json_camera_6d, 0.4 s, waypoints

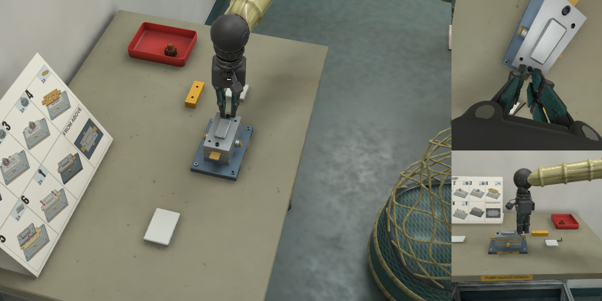R 6 -114 1457, -1 65 76, -100 -4 2, 14. Camera 1132, 0 -65 -76
{"arm": {"position": [0.006, -0.114, 1.457], "rotation": [-0.038, 0.762, -0.646, -0.999, -0.036, 0.017], "gripper": 0.014}}

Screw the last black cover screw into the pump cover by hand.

{"arm": {"position": [-0.003, -0.112, 1.457], "rotation": [0.408, 0.695, -0.592, -0.913, 0.308, -0.268], "gripper": 0.000}}
